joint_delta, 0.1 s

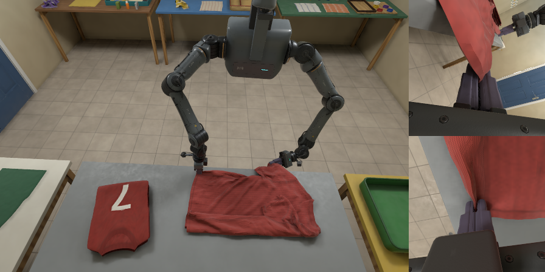R joints 86 30 -127 78 -49 2 47, 531 -247 800, 5 1 -100, 100 8 5, 4. L joints 23 47 -90 70 32 46 -76, 399 183 757, 45 -89 -10, -51 -34 79, 7. Torso joints 462. Base. Camera 1213 -123 1937, -64 -9 -76, -13 99 0

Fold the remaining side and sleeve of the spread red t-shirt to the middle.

R504500500499492507499498 L499520509532474496555499 B500500500
